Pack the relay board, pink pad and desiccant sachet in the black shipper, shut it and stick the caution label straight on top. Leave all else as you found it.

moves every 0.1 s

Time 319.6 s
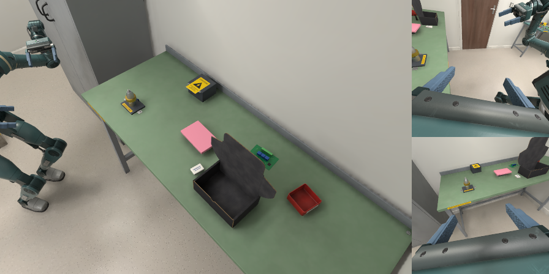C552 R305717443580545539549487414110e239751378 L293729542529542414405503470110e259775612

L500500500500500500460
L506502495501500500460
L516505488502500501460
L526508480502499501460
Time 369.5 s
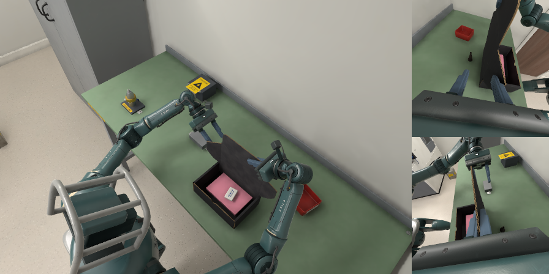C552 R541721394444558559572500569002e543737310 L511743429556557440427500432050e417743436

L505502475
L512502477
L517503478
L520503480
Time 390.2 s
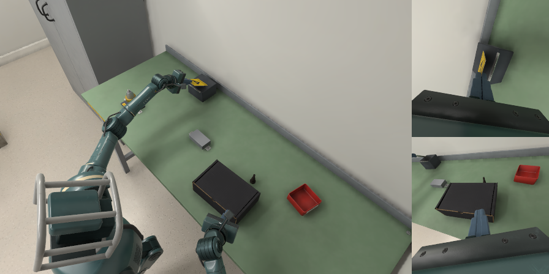C552 R521746354533558574592499460000e519752250 L478754537560553560462585463000e398741448

R511503510499487500500 L491461479
R511503510499488500500 L498472466
R510503510499488500500 L507484455
R510503510499487500500 L513493449
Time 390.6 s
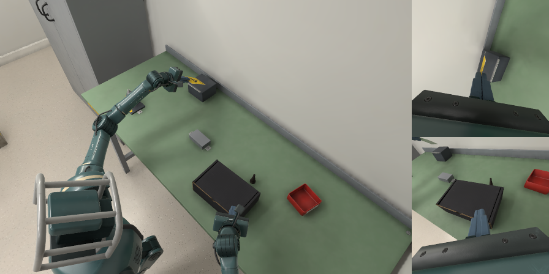C552 R527748359516560579598499481000e519754251 L477739523560553560463585463000e388739448

R511503510499487500500 L515495447
R511503510499487500500 L515497448e493498500
R511503509499488500500 L515498448e497497500
R511503509499488500500 L516498447499500500500
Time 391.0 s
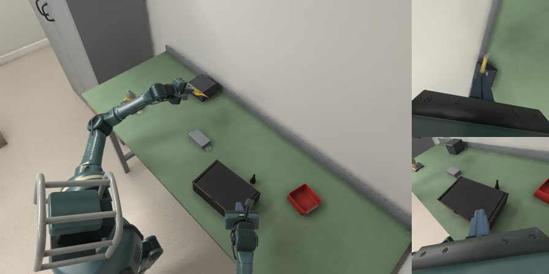C552 R531749363500561579600499501000e520754256 L483737499560552560463585463000e384739448

R511503509499487500500 L516499447
R511503509498487500500 L517501448
R511503509498488500500 L516501449500499501500
R511503509499488500500 L516501448
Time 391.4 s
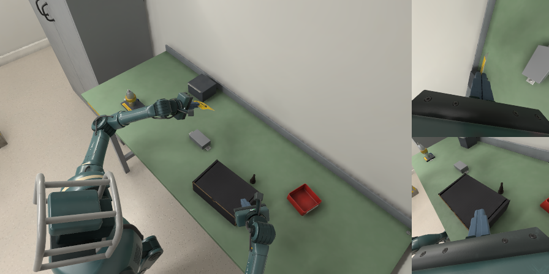C552 R536751367484563576598500520000e522753264 L490737476559553561463585462000e390739448

R511503509499488500500 L516501448
R510503508499489499500 L516502448
R508502506499491499500 L515502449
R504501503500495500500 L515503448
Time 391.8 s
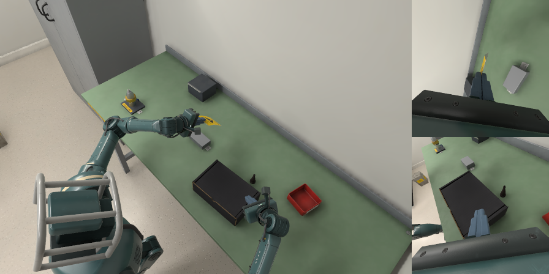C552 R541752371472564571593500537000e522751274 L497737453559553561463585462000e402740447

R501500501 L516503448
R500500500500500500500 L516503449499499500500e539492489
L516504448e538484488
L515504448e535476485
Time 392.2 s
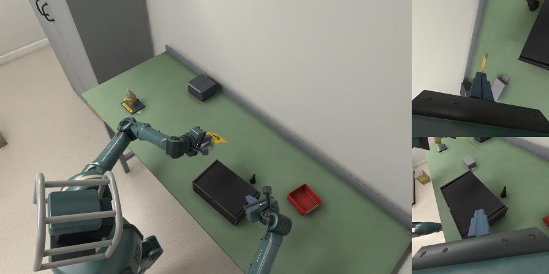C552 R541752371471564571592500538000e522751274 L504738430558553561464585461000e420736443

L515505448e534471482
L515504448e534468478
L515505448e534467473
L515505449e533465467
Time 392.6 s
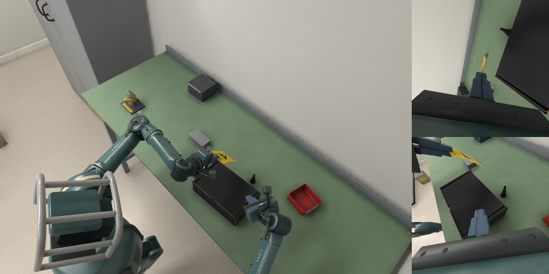C552 R541752371471564571593500538000e522751274 L511741407559553562464585462000e435723433

L514505450500499501500e530465464
L511503456e524469465
L509503467e516477472
L505502482e508487484
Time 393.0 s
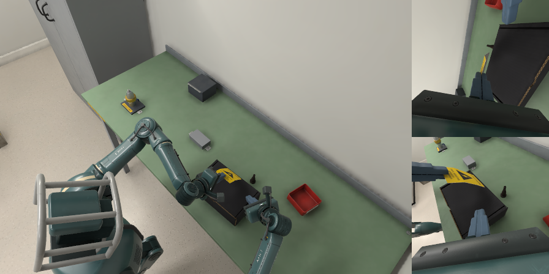C552 R541752371471564571593500538000e522751274 L516742390557553563464585462000e446709418

hold
hold
hold
R498502508 L500512501e499498500
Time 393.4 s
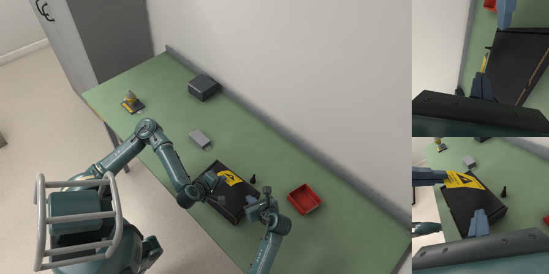C552 R541752371471564571593500538000e522751274 L517742387558553562464585461000e446708417

R496505517 L500523501e500498499
R494506523 L497526499e503503498
R493507525 L493524494
R492508527 L492523492
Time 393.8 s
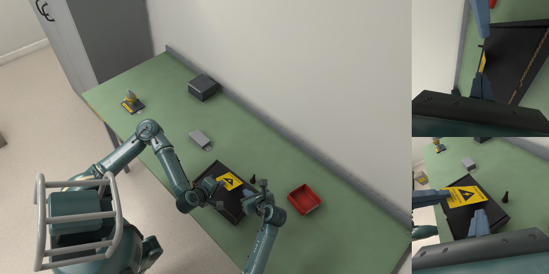C552 R539754378471564571592500538000e522751281 L516751387558553562464585462000e447709416

R491508529 L493522492e506503494
R488507527 L494521493e505497492
R484507524 L495517495e504499493
R484507520 L497510497
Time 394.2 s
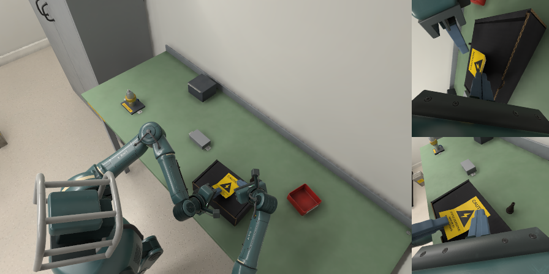C552 R533758392471564571592500538000e520751290 L513762383558553562464585462000e450710414

R485509517 L499504499499499500500
R489510511 L500500500
R494512506 L500500500500500500500
R497511502
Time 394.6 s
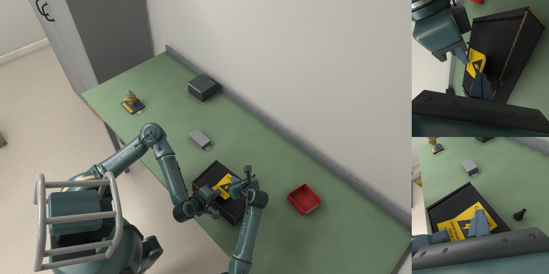C552 R528762397471564571593500538000e518754293 L513763383557553562464585461000e450711413

R499509500
R500507499
L500500500
R501507500
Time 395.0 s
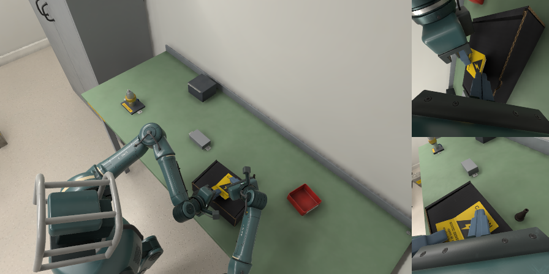C552 R528763397471563572593499538000e518755292 L512763383558553563464585461000e450711413

hold
L500499500500500500513
L501497501
L501495501
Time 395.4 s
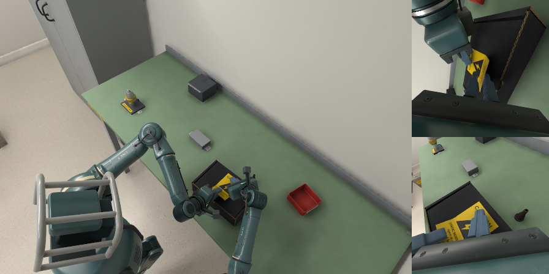C552 R528763397471563572593499538000e518755292 L513762383558553563464585461013e450710413

L496495495
L490496489e501489492
L486495485e500481487
R501506499 L484492485e498477485
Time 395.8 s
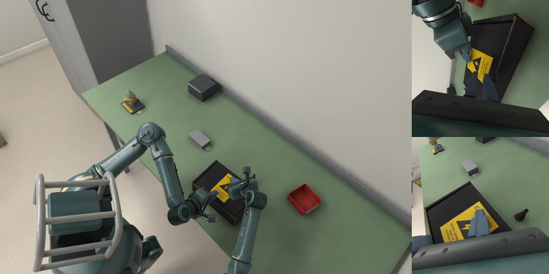C552 R528763397471563572593499538000e518755292 L508759378558553562464585462013e450706410

R499498498 L485484494e490474492
R497491495 L485476505e480469500
R489491488 L479469514e469467509
R482497480 L471466518e463473518
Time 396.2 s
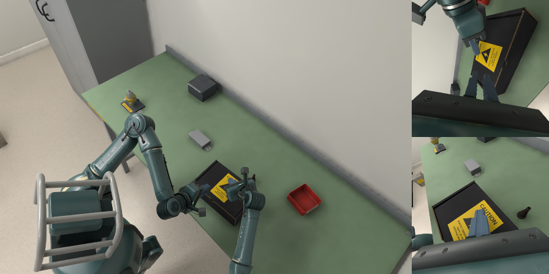C552 R524761393471564571593500538000e519754290 L499748381558553562464585461013e442692410

R486507484 L466467521e460482525
R493511493 L465470523e458487526
R497509499 L470476521
R500502500 L476481516
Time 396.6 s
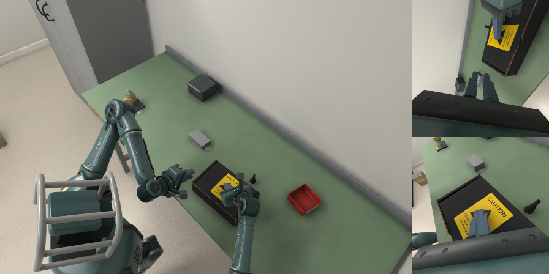C552 R521764390471564571593500538000e519758284 L485735390558553562464585461013e424686420

R500496498 L487490509
R497490496
R489492488 L500500500
R482499480
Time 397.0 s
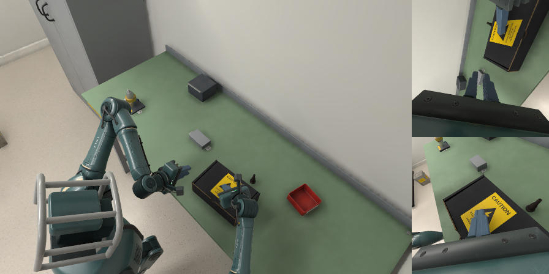C552 R518761386471564571593500538000e520757282 L483734391557553562464585461013e419686423

R486507484
R493511493
R498508499
hold
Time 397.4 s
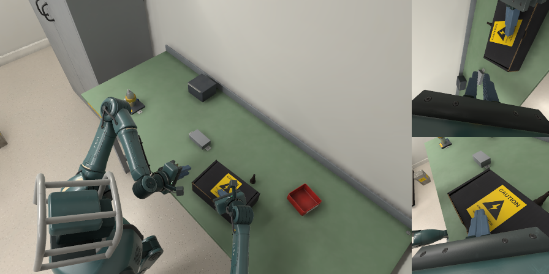C552 R515764383471564571593500538000e520760277 L483734391557553563464585461013e419686423

R500502500
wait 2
R501493493499500500540 L501500500500500500527
R502484485
R503476477
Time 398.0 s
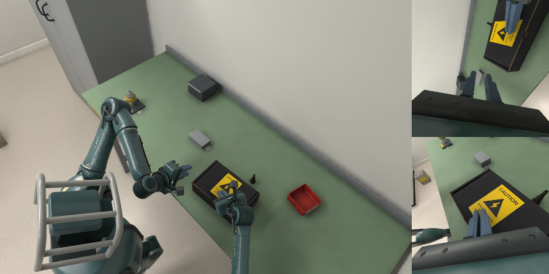C552 R515762381471564571593500538004e520758275 L483734391557553563464585461021e420686422

R503474470
R503475465
R503478461
R503480461
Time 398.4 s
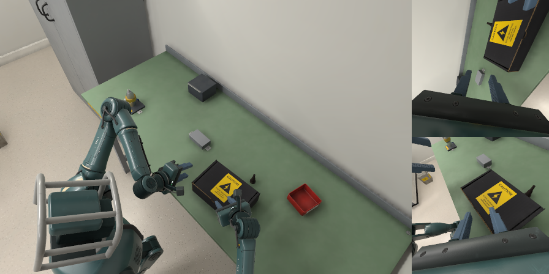C552 R517750365471564571593500538040e521754263 L483734391557553563464585461040e420686422

R503481463
R503484469
R503488475
R501493487
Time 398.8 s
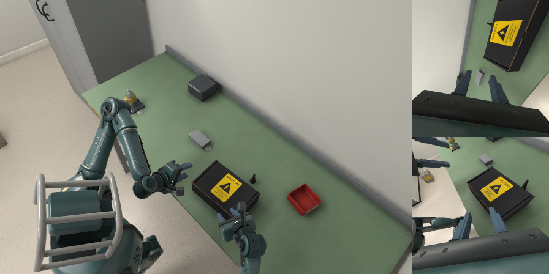C552 R518743351471564571593500538040e520752253 L483734391557553563464585461040e419686422

R500498496
hold
hold
hold
